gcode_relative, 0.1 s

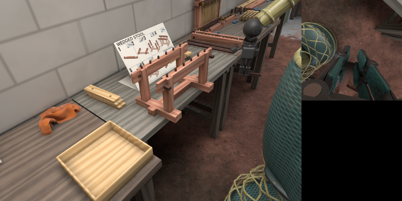R 506 -120 872, 0 0 -100, 66 -75 0, 18. Base. Camera -206 704 1438, 76 -28 -59, -41 -91 -10

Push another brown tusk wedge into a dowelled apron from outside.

G91 G1 X0.0 Y-0.4 Z8.0 A0.0 B0.0 C0.0 S1.4
